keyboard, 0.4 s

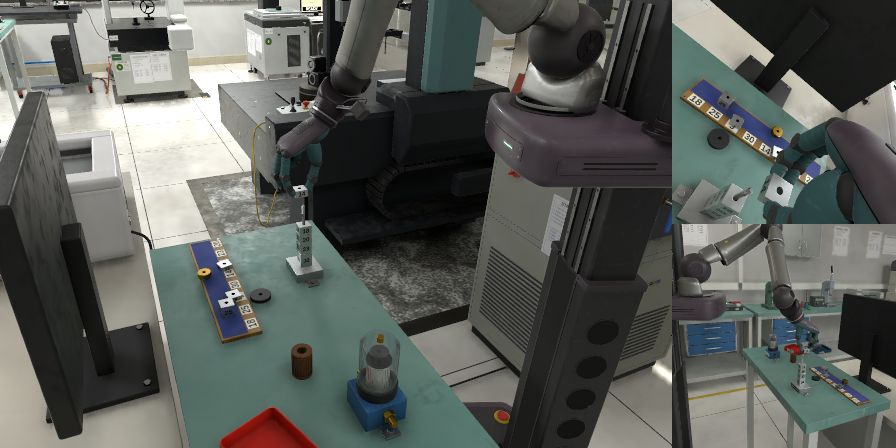R -67 413 928, 0 100 1, -91 0 -40, 20, tips 15 29 124, 23 64 125, 7 64 125, -10 42 56, -22 42 51. Base. Camera 1455, 1 47 88, 100 -1 0

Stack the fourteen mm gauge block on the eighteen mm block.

> d2 f2 s4 x15 thumb 0 2 0 index 0 -1 0 middle 0 -1 0
